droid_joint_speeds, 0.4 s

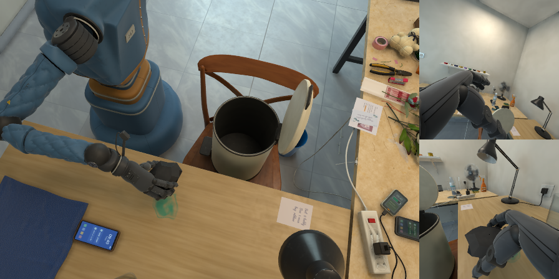R joints 130 121 -123 121 -118 31 -119, 461 -519 823, 48 42 -77, 76 -63 13, 89, tips 17 -8 123, 28 95 125, 6 99 124, -17 96 121. L joints 105 35 -27 130 62 -90 102, 455 82 1272, 36 -83 -43, -90 -18 -40, 96, tips 17 13 122, 29 -106 124, 6 -107 125, -18 -107 121. Torso joints 205. Camera 667 -761 1756, -10 40 -91, 96 27 2

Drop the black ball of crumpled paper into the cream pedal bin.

[0.03, -0.03, -0.01, 0.02, -0.04, 0.04, 0.08, 0.23, 0.000, 0.000, 0.000, 0.000, 0.000, 0.000, 0.000, 0.000, 0.000, 0.000, 0.000, 0.000, 0.00, 0.00, 0.00, 0.00, 0.00, 0.00, 0.00, 0.00, 0.000, 0.000, 0.000, 0.000, 0.000, 0.000, 0.000, 0.000, 0.000, 0.000, 0.000, 0.000, 0.000]
